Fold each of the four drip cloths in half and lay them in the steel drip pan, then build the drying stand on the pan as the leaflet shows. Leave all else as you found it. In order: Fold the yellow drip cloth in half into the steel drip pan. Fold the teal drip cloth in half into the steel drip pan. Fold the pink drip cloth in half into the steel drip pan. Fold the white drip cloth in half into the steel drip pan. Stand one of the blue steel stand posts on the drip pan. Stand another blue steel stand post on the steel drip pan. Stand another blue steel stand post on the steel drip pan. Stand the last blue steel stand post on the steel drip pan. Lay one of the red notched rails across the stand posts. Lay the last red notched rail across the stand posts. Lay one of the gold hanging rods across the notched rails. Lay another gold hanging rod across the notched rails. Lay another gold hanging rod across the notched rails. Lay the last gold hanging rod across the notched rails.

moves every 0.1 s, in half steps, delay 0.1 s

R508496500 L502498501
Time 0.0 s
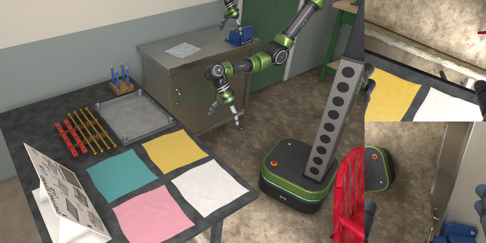C537 R582703762500600500422500563126t500425646i512574647m488574647e648620751 L552735567500600500578500437126t500575645i512426647m488426647e617674616

R501496504502496506500 L498496513501504502500
R487498512504490513500 L487496535499510502500
R475498522506484519500e508524500 L479496558499516502500
R470498527507480523500e518562499 L475496574497520503500
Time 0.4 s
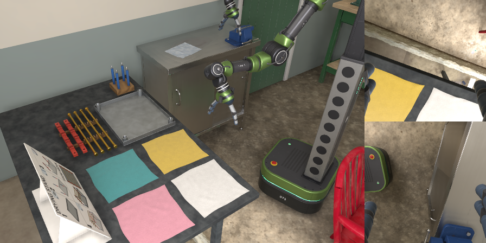C537 R579703764495600502420495559126t500425646i512574647m488574647e648620752 L550735571499600500575500434126t500575645i512426647m488426647e617675619

R471498529507478525500e524576497 L474494582497522503500
R471496531508476527500 L474492589497524505500
R475494530510474528500 L477494594499526504500
R477492529512474528500 L478494598499526504500
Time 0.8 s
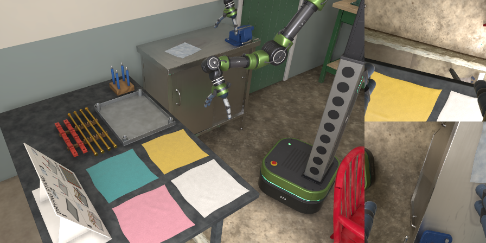C537 R573702770478597504414479546126t500425646i512574647m488574647e652631752 L545734587497600498564501423126t500575645i512426647m488426647e618677626

R481494528512472526500 L481494601499528504500
R485492527514470525500 L485492606499528504500
R489494528514470525500 L488490612499530504500
R496494528515468523500 L491490615499530504500
